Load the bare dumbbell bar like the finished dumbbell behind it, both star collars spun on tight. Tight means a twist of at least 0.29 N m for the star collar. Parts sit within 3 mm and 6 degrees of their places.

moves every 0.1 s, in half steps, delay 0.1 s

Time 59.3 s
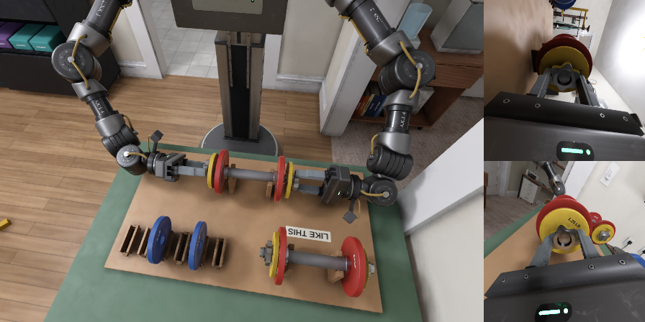C556 R475649343599500485487448416050e384609404 L533649334401500515505405532050e605606389

R500500502613498484500 L500498500389500517500
R500500502613498484500 L500498500389500517500
R500500502611500483500 L500498500389500517500
R500500502610500485500 L500498500390500515500
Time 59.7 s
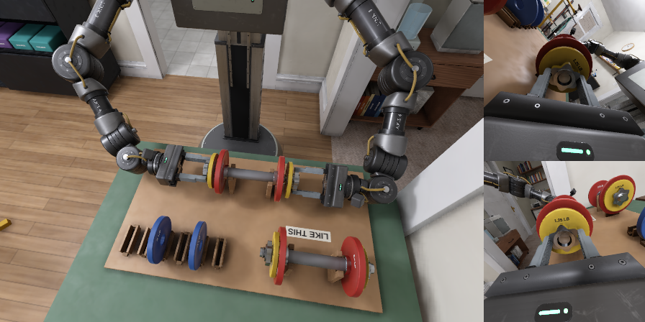C556 R476649342599500485486524404050e382612407 L533649334401500515513455588050e604607389

R500500502611498483500 L500498500387500516500e492506498
R500498502613500484500 L500498500387500516500
R500498502611500483500 L500498500389500517500
R500498502611500483500 L500498500390500515500
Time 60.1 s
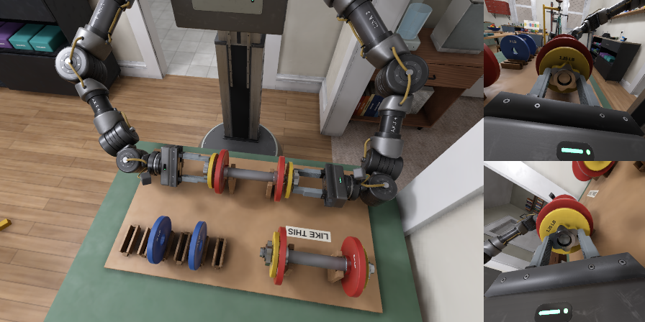C556 R476649342599500486491580441050e382614408 L533649334401500515514523596050e603609388

R500498502611500483500 L500498500390500515500
R500498502611500483500 L500498500389500517500
R500498502587500488500 L500500500413500512500
R499498504545498494500 L500500500453498505500
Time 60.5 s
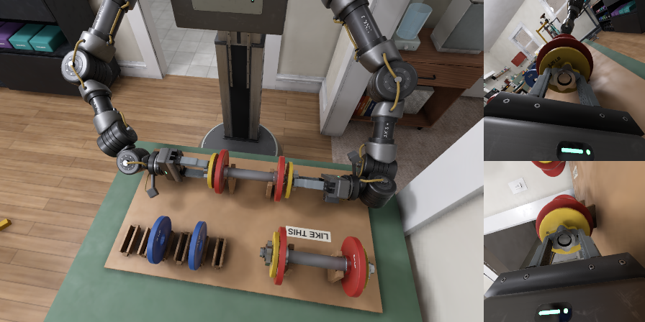C556 R476649342599500486503597523050e384619411 L532649334401500515507589545050e596614388

R499498504513498497500
hold
L502500500500500500500
hold
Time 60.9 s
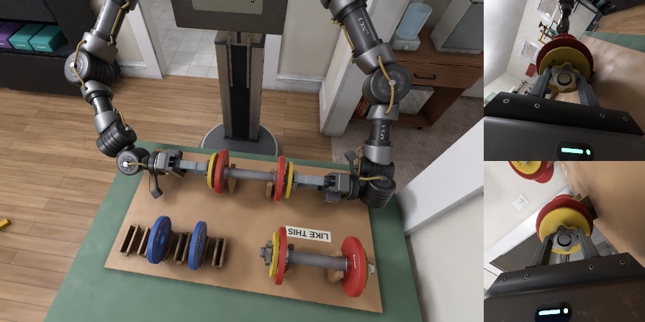C556 R476649342599500486505594535050e384619411 L532649334401500514505594534050e596614388

hold
R500498502498498500511 L502500500502500500511
hold
hold
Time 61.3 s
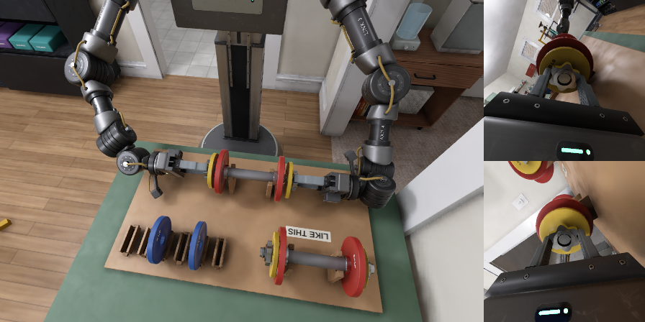C556 R476649343599500486505594535055e384619411 L532649334401500514505594534054e596615388

L498500501500500500500
R500500500491500502500 L498500501507500497500
R500500500457500506500 L500498500543500494500
R500500500417500511500 L502498500583500489500
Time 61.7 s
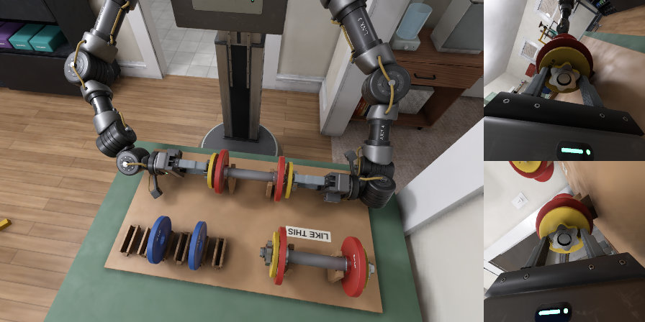C556 R476649343599500486504595530061e384618411 L532649334401500514506592538061e597614388

R500500502393500516500 L500498500607500484500
R500498500387502516500 L500500500611500483500
R500500500390500515500 L500500500611500483500
R500500500390500515500 L502500500611500483500
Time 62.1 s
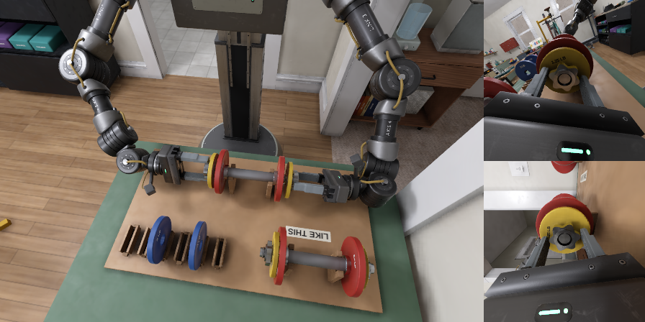C556 R476649343599500486494591459061e382615409 L532649334401500515513543589061e602610388

R500500500390500515500 L500500500611500483500
R500500500387500516500 L500500500611500483500
R500500500389500517500 L500498500609500483500
R500500500390500515500e506478483 L500498500611500483500
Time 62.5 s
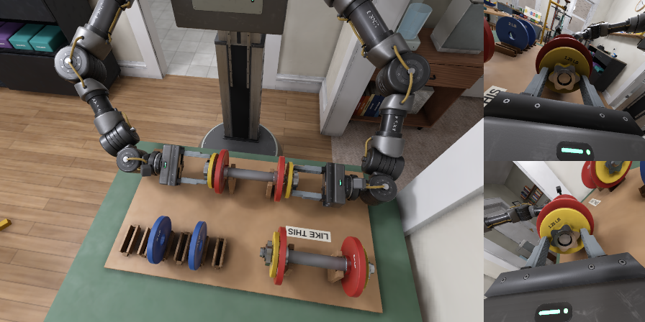C556 R476649343599500486487535407061e382611406 L533649334401500515514466593061e604607388

R500500502390500515500 L500500500611500483500
R500498500390500515500 L502502500611500483500
R500498500390500515500 L502500500608500485500
R500500500390500515500 L500498500609500483500
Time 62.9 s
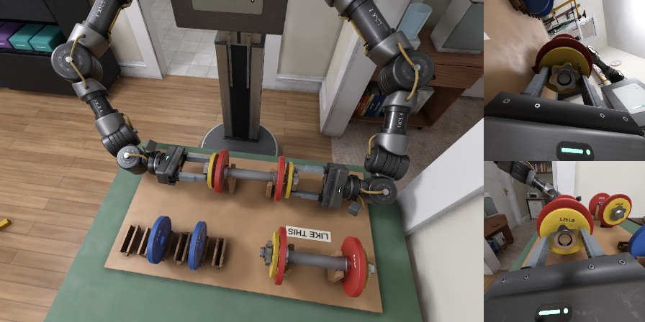C556 R476649343599500486487459410061e384608403 L533649334401500515507410542061e605606388

R500500500390500515500 L500500500609500483500
R500500500396500514500 L500500500604500486500
R500500500432500511500 L500500500568500491500
hold
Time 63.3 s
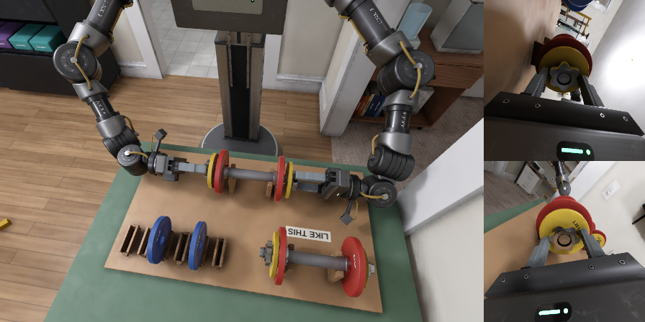C556 R476649343599500486494408461061e387606401 L533649334401499514497404471061e604606388

hold
R500500502500500500477 L500500502499500498477
hold
L500500500500500500500
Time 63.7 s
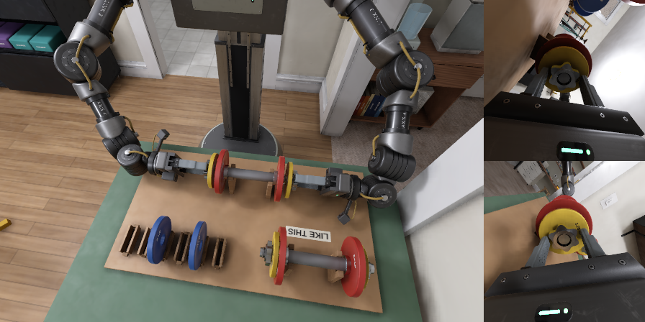C556 R476649343599500486495406467053e387606401 L533649334401500514495406466057e604606388

hold
R501498502509500498500 L500498500493500503500
R502498500545500494500 L500498500457500508500
R502498500583500487500 L500498500417500513500
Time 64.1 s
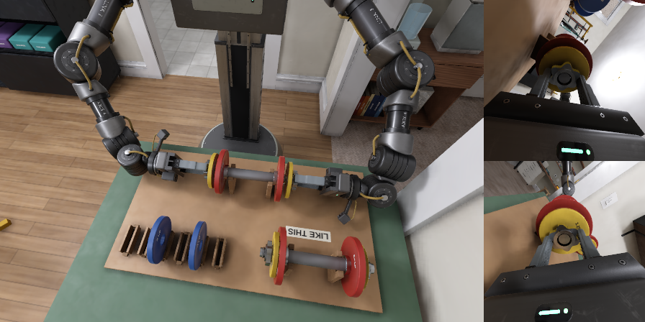C556 R476649343599500485495408462050e386606401 L533649334401500515495405470050e604606388

R502500500605500484500 L498498500393500516500
R501500502608500485500 L498498500389500517500
R501500502611500483500 L498498500389500517500
R501500502611500483500 L498498500389500517500
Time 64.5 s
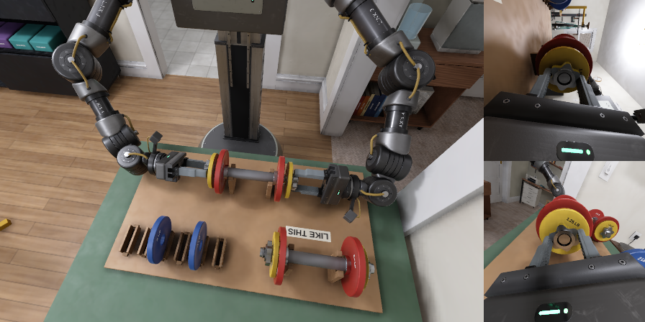C556 R476649343599500485487456411050e384609404 L533649334401500515506409541050e605606389

R501500502613500484500 L500498500389500517500
R501500502613500484500 L500498500387500516500
R501500502611500483500 L500498500390500515500
R501500502612498485500 L500498500389500517500
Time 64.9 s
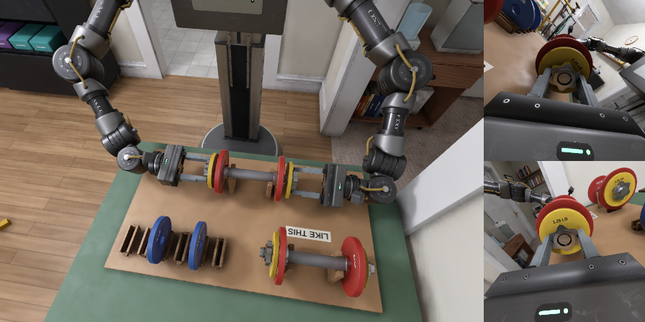C556 R476649343599500485486524404050e383611406 L532649334401500515514455588050e604607388

R501498502610498485500 L500498500389498517500
R501498502610500485500 L500498500389498517500e488508497
R501498502613500483500 L500498500387500517500
R501498502613500484500 L500498500387498516500
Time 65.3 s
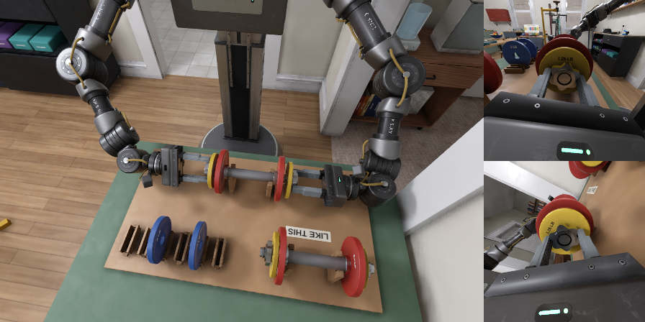C556 R476649342599500486494590457050e383616409 L532649334401500515514541590050e601610388

R501498502610500485500 L500498500387498516500
R501498502602500485511 L500500500398498515511
R501498502568500491500 L500500500434498509500
L500500500472498504500
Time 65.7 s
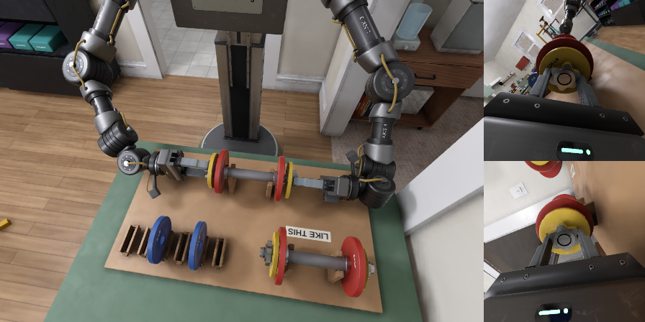C556 R476649343599499486505596529054e384619411 L532649334401500515506592539050e596614388

hold
R498502500492500500500 L500502500508500500500
R498500500457500506500 L500500500545500494500
R500500500417500513500 L500500500583500487500
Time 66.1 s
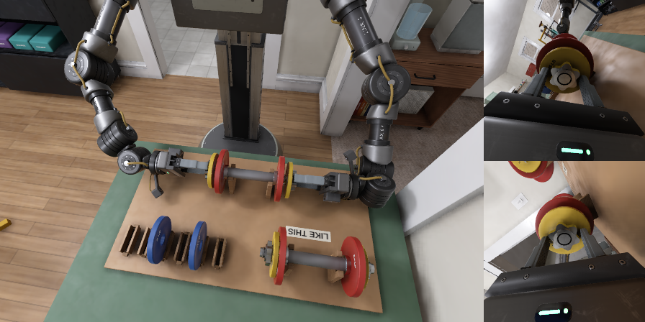C556 R476649343599500486505595530061e384619411 L532649334401500514505592538061e596614388

R500498500393500516500 L500498500607500484500
R500500500387500516500 L500498500611500483500
R500500500387500516500 L500500500611500483500
R498500500390500515500 L500500500609500483500
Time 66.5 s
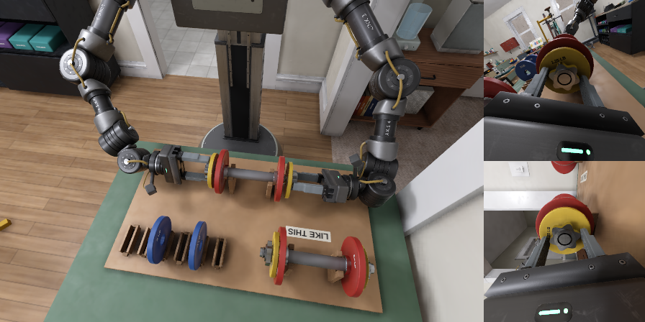C556 R477649343599500486494591459061e383615409 L532649334401500515513543589061e601609388

R498500500390500515500 L500500500611500483500
R500500500390500515500 L502498500610500485500
R502500500390500515500 L502500500610500485500
R500500500389500517500 L500500502611500483500
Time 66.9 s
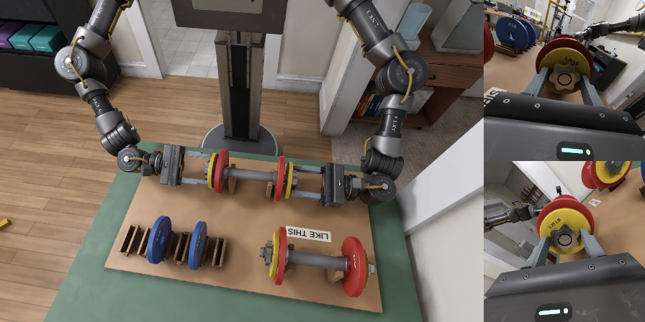C556 R476649343599500486487545411061e383612407 L532649334401500515514476596061e604607388

R500500500389500517500 L498500500611500483500
R500498500390500515500 L500498500611500483500
R501500502390500515500 L500500500611500483500
R500500500389500517500 L500500500609500483500
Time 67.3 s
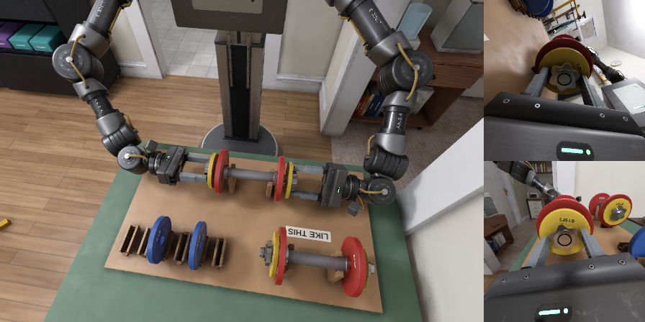C556 R476649343599500486487459410061e384609404 L532649334401500515507409542061e605606388

R500500500389500517500e517482479 L500500500609500483500
R500500500396500514500 L500498500604500486500
R502498500434500509500 L500498500568500491500
R500498500472500504500
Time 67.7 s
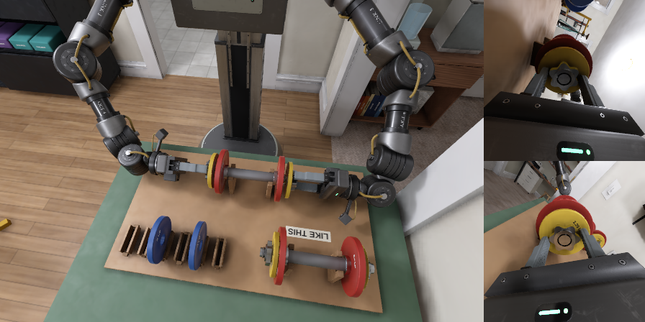C556 R477649343599500485494408461061e387606400 L532649334401499514496404471061e604606388

L500500502
R500500502500500500477 L500500502498500500477
hold
hold
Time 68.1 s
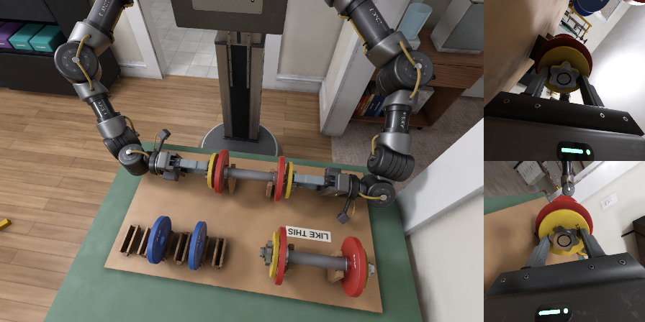C556 R476649343599500485495406467061e387606400 L532649334401500514495406466053e604606388

hold
hold
hold
R499500498509500498500 L500498500494500501500
R500500498543500494500 L500498500457500506500
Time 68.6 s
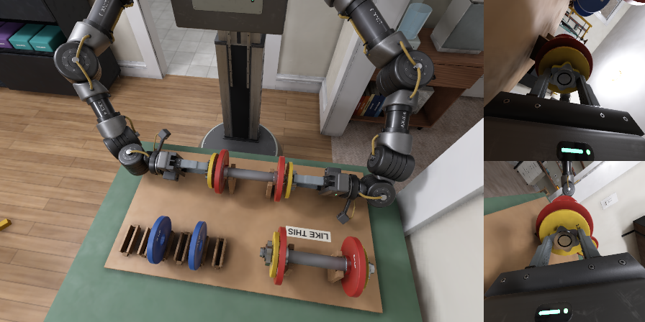C556 R477649343599500486495406466050e387606400 L532649334401500514495406466050e604606388

R500500498583500489500 L500498500417500511500
R500500500607500484500 L500498500394500514500
R500500500613500484500 L500498500390500515500
R500502500615500484500 L500498500388500515500
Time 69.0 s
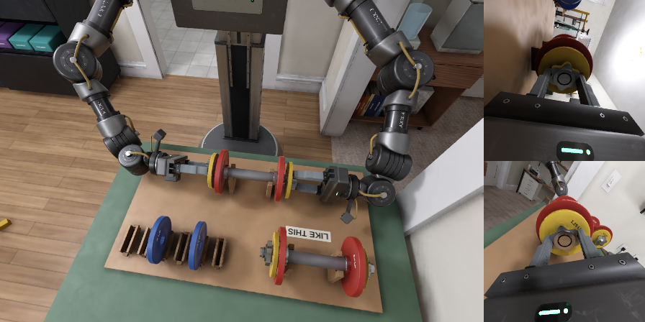C556 R477648343599500486489439422050e385608403 L532649334401499514504402522050e605606389

R500502500612500485500 L500498500388500515500
R500502502612500485500 L500498500388500515500
R500502502612500485500 L500498500390500515500
R500502502612500485500 L500498500390500515500
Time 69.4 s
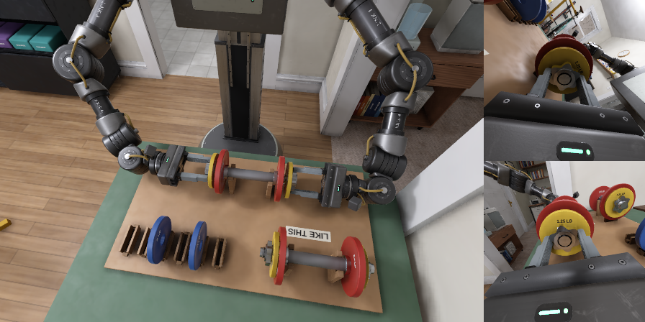C556 R477648342599500486486514402050e383611406 L532649334401500515513447584050e604607388

R499502504610500485500 L500498500389498517500
R501502504613500484500 L500498498387498516500
R501502504613500484500 L500498498387498516500e488510497
R501502504610498485500 L500498500389498517500
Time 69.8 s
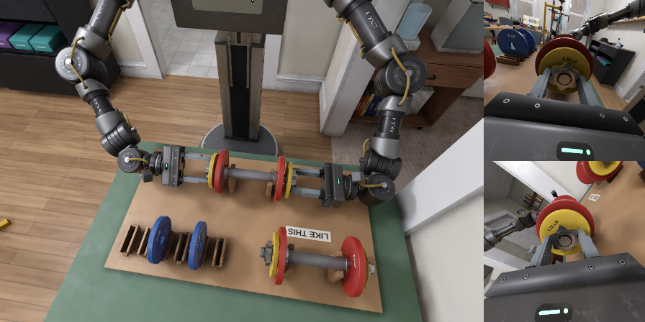C556 R477648342599500485492580441050e383615408 L531649334401500515515523596050e601609388

R501500506610498485500 L500498500389498517500
R501500506613498484500 L500498500389498517500
R501500506606500486500 L500500500396498514500
R501498506568498491500 L500500500432498509500
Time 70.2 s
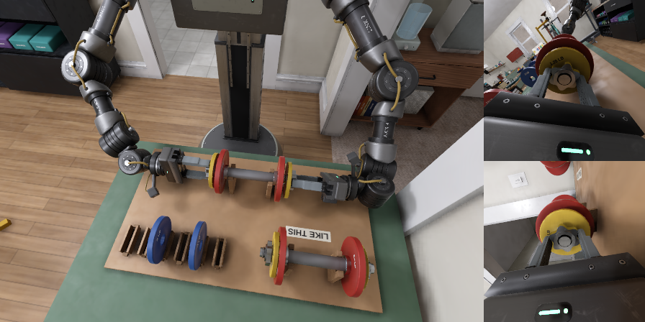C556 R477649342599499485503599514050e384619410 L531649334401500515508585553050e597613387

R499498506530498497500
L502500500496498501500
hold
hold
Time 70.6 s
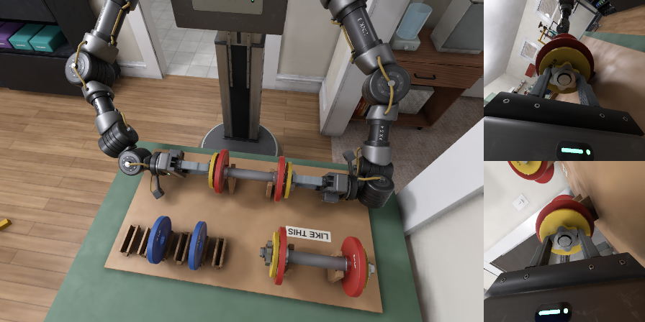C556 R477649342599500485506594535050e385619411 L531649334401500515505594534050e595614387

hold
R499498506498498501511 L502500500500498500511
hold
hold
hold
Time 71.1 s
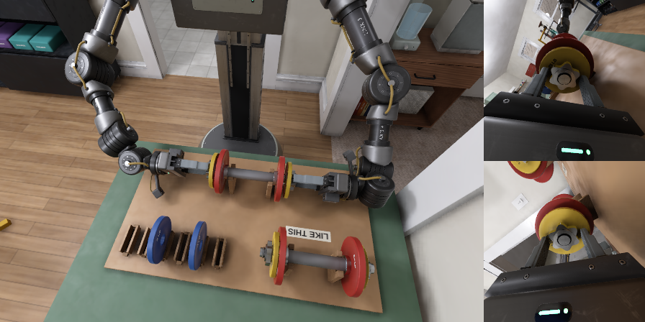C556 R477649343599500486505594534061e384619411 L532649334401500514505594534061e596614387

R502500499477500503500 L498500500523500497500
R502500499436500510500 L498500500566500491500
R502500500402500514500 L500498500598500486500
R500498502390500515500 L502498500608500485500
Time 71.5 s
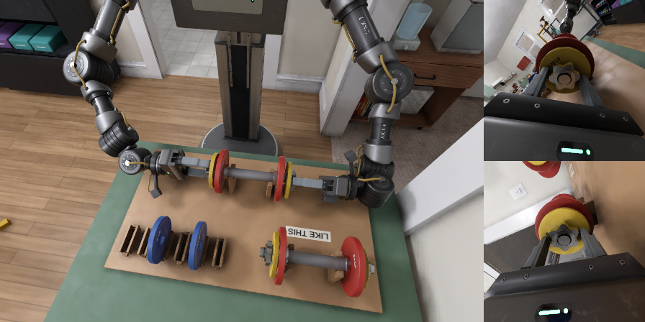C556 R477649343599500486500600497061e384617410 L531649334401500514509575566061e598612387

R500500502387500517500 L502500500611500483500
R498500500389500517500 L500500500611500483500
R499500498390500515500 L500500500611500483500
R500500500390500515500 L500500502611500483500
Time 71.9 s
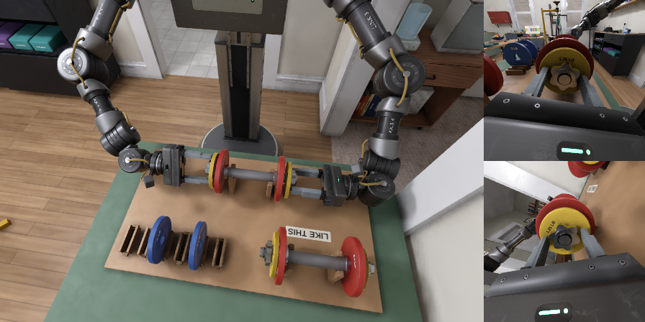C556 R477649343599500486490568428061e383614408 L531649334401500515514505599061e603608388

R502500500390500515500 L500500500610500485500
R500498500389500517500 L500498500610500485500
R500500500389500517500 L500500500611500483500
R500500500389500517500 L500500500611500483500
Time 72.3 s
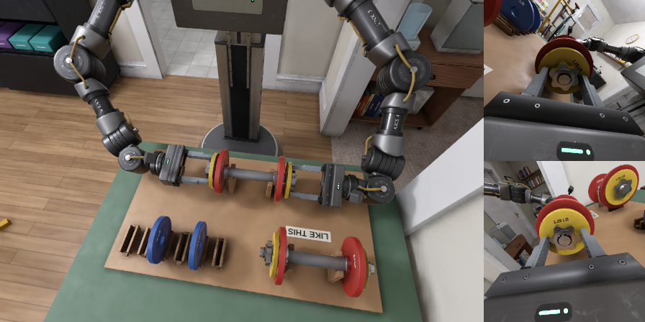C556 R477649343599501486486496401061e383610405 L531649334401500515511433573061e605607388

R500500500390500515500e514482483 L500500502609500483500
R500498500390500515500 L500500502608500485500
R502500500390500515500 L500498500608500485500
R502500500390500515500 L500500500611500483500
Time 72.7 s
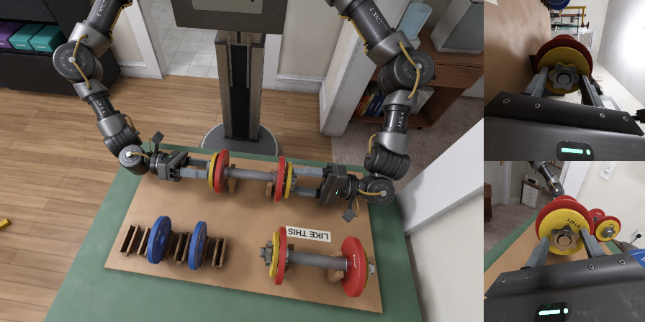C556 R477649343599500485489434426061e385608402 L531649334401500514503401515061e605606388

R500500502413500512500 L498498500588502486500
R498500500453500507500 L498500500547502493500
hold
hold
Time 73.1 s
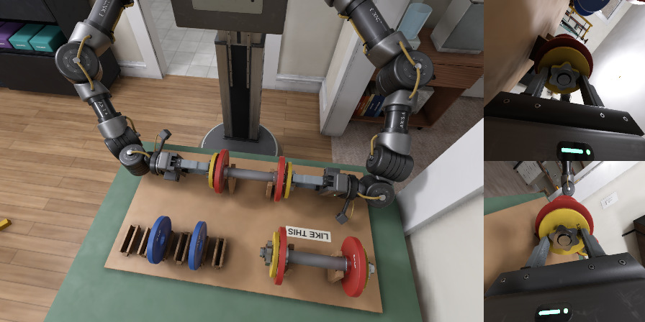C556 R477649343599500485495406466061e388606400 L531649334401500515495406466061e604606387

R501498502500500500477 L500500500500500500477
hold
R500500500
hold
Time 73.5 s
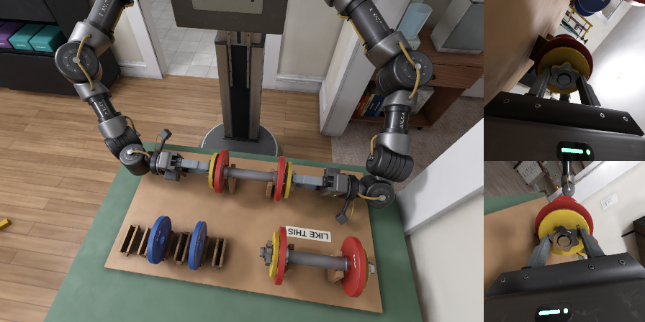C556 R477649343599500485495406466051e388606400 L531649334401500515495406465050e603606387

hold
hold
R500498500524500495500 L500498502474500504500
R500500500566500491500 L500498502434500509500
R500500500598500486500 L500498502402500514500
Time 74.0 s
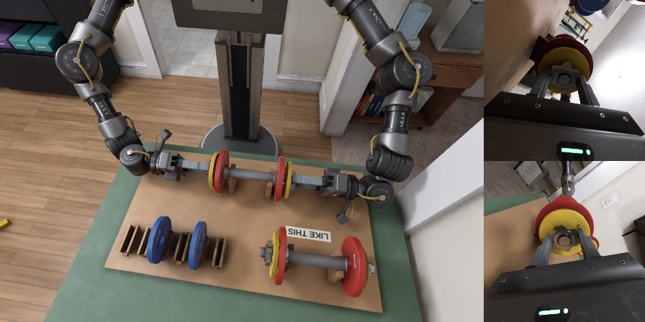C556 R477649343599500486494410456050e387607401 L531649334401500515497403477050e604606388

R500500500608500485500 L500498502392500515500
R500500502613500484500 L500498500387500516500
R500500502611500483500 L500500500388500515500
R500500502610500485500 L500500500390498515500
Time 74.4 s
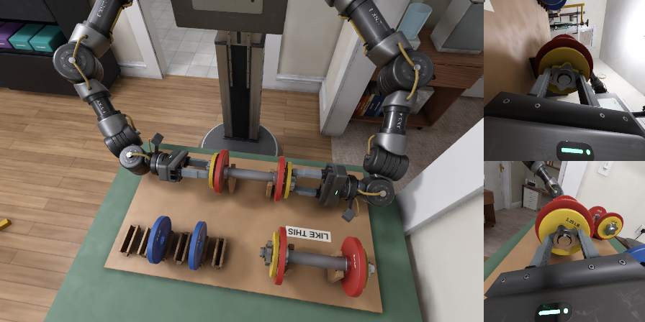C556 R478649343599500485486466407050e385609404 L531649334401499515508413549050e604607388

R500500502613498484500 L500500500388498515500
R500500502613498484500 L500500500390498515500
R500500502610500485500 L500500500390498515500
R500500502610500485500 L500500500390498515500e496504499
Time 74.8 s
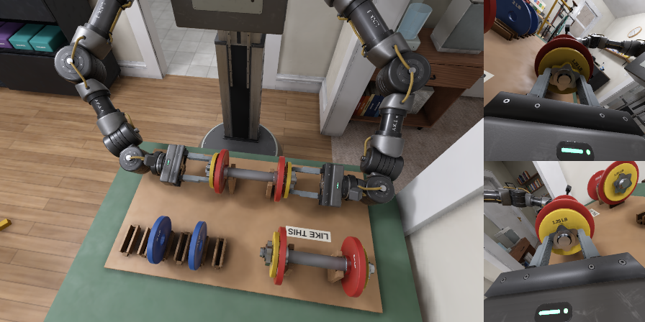C556 R478649342599500486487543411050e384613407 L531649334401500515515474595050e603608388

R500500502610498485500 L500500500390498515500
R500498502610498485500 L500500500389498517500
R500498502612500485500 L500500500387498516500
R500498502613500484500 L500500500387498516500
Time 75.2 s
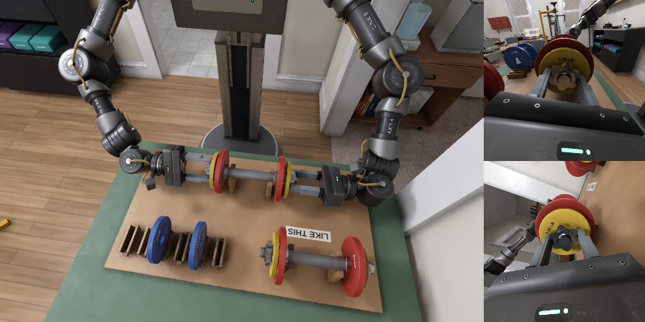C556 R478649342599500486495594466050e384617409 L531649334401500515513550586050e600610387

R500498502612500485500 L500500498389498517500
R500498502587500488511 L500500498413498512511
R500498502545500494500 L500500498453498505500
hold
